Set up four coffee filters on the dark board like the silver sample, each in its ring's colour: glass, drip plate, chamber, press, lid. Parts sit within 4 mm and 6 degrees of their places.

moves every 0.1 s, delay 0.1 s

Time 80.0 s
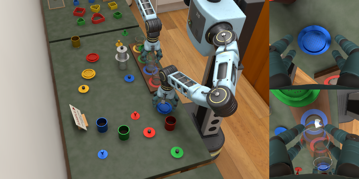C548 R530754537500600500600500504038t519474630i519529631m481529631r481473631e514677608 L545772470500600500404500529081t519548631i519452631m481451631r481549631e586692411

R501509501 L501509501
R501505501t499512497i501479493r501519494
hold
hold
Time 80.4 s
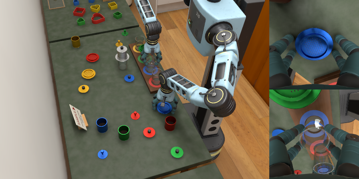C548 R530757537500600500600500504038t519474630i519528631m481529631r481473631e514679608 L545775470500600500404500529081t519548631i519452631m481451631r481549631e586692411

hold
R501501501t500506499i500489498m500489498r500510498 Lt500495500i500504500m500504500r500495500
Rt501500500i500500501m500499500r500499500
Rt500498500i500502500m500502500r500498500 Li500504500m500504500
R501499500t500496500i500504500m500504500r500496500 Lt500495500i500504500m500504500r500495500
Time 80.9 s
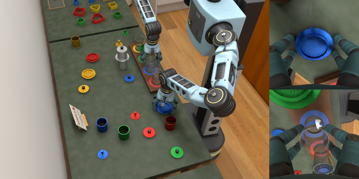C548 R530757537500600500600500504041t519472631i519529631m481530631r481471631e514679608 L545775470500600500404500529074t519545631i519455631m481454631r481545631e586692411

R501495500t499491500i500509500m500509500r500491500 Lt500495500i500504500m500504500r500495500
R501489500t499490500m500509500r500491500 Lt500495500i500505500m500504500r500495500
R501484501t500494500i500505500m500505500r500494500 Lt499500500i500499500m500504500r500499500
R501480501r500498500 Lt500497500i500505500m500505500r500495500
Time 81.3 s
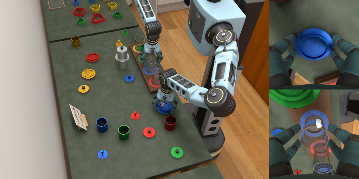C548 R530755537500600500600500504057t518463631i519537631m481537631r481463631e514678608 L545775470500600500404500529069t519541631i519457631m481456631r481542631e586692411

R500474501 L501498500t500495500i500508500m500507500r500493500
R500469501e502482504 L501496500
R501465501 L501487501i500507500
R501464501 L501479501
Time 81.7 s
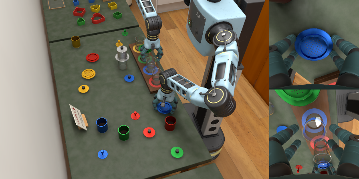C548 R530747537499600500600501504059t519462631i519538631m481538631r481462631e515672610 L545774470500600500404500529067t519541631i519457631m481457631r481542631e586692411

R501472501 L500476501
R501482501 L500478501
R501491501 L500485501
hold
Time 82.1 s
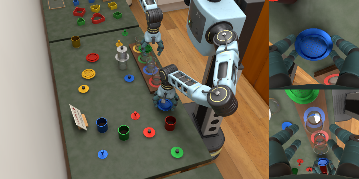C548 R530738537499600500600501504059t519462631i519538631m481538631r481462631e515669611 L545767470500600500404500529067t519541631i519457631m481457631r481542631e587689410

hold
hold
hold
B503497504
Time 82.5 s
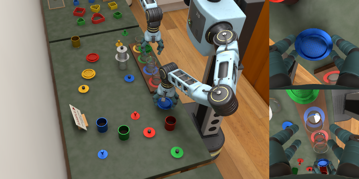C548 R530737537500600500600500504059t519462631i519538631m481538631r481462631e515669611 L545766470500600500404500529067t519541631i519457631m481457631r481542631e587689410

B513489515
L500500501 B525480528
B533474535
B533474534
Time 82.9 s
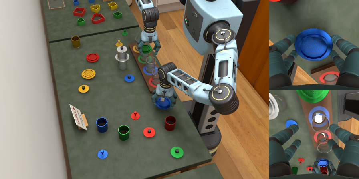C548 R520737537499600500599501511059t519462631i519538631m481538631r481462631e500669610 L540766471500600500402500522067t519541631i519457631m481457631r481542631e586689415

B524481526
B511492512
hold
hold
